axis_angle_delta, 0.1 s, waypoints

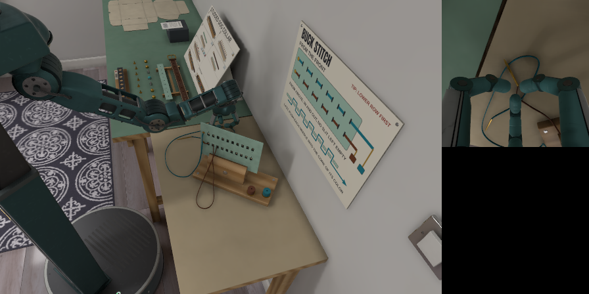R 557 -261 30, 1 0 -100, -64 -76 0, 17, tips 0 -17 137, 14 8 136, -15 8 136. Base. Camera -194 -753 889, 56 37 -74, 59 -81 4

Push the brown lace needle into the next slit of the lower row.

position: 0.3 0.4 -1.2; rotation: 0.07 0.06 -1.00 1.3; gripper: 1.8; thumb: 0.0 0.0 0.0; index: 0.1 0.0 0.0; middle: 0.1 0.0 0.1
base: 0.0 0.0 -0.1
